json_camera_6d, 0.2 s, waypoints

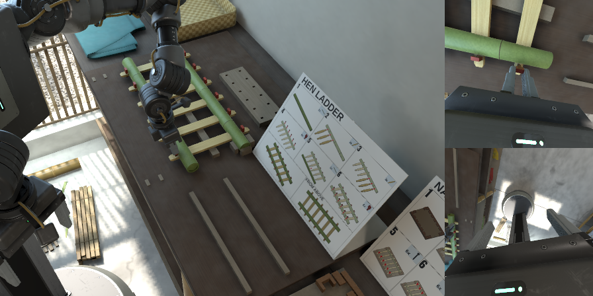R -298 164 754, -1 67 74, -48 65 -59, 110. L -146 0 1379, 15 61 78, 46 66 -60, 15. Base. Camera 1092, 0 -67 -74
{"right": {"position": [-0.298, 0.164, 0.754], "rotation": [0.879, 0.355, -0.318, -0.476, 0.648, -0.594], "gripper": 0.110}, "left": {"position": [-0.146, 0.000, 1.379], "rotation": [0.876, -0.448, 0.179, 0.459, 0.658, -0.598], "gripper": 0.015}, "base": [0.000, 0.000, 0.000]}

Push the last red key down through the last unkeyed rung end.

{"right": {"position": [-0.298, 0.164, 0.754], "rotation": [0.879, 0.355, -0.318, -0.476, 0.648, -0.594], "gripper": 0.110}, "left": {"position": [-0.146, 0.008, 1.387], "rotation": [0.875, -0.450, 0.178, 0.459, 0.658, -0.597], "gripper": 0.000}, "base": [0.000, 0.000, 0.000]}
